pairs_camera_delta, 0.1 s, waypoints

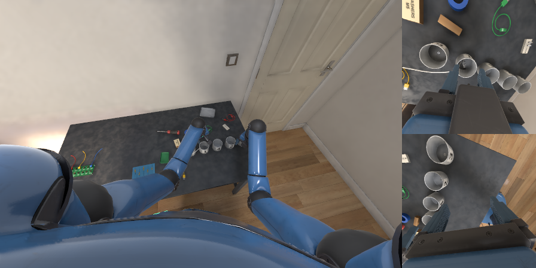R 260 86 823, 0 53 85, 67 63 -39, 94. L 8 36 928, 10 39 92, 88 -46 10, 46. Base. Camera 918, 0 -57 -82

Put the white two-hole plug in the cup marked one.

R: position x=-1 y=+0 z=+0 rotation rx=+0.0 ry=+0.0 rz=+0.0 | L: position x=-11 y=-24 z=-18 rotation rx=+5.9 ry=+2.3 rz=-1.6 grip=+8 | base forward=-1 left=+0 turn_left=+0.0
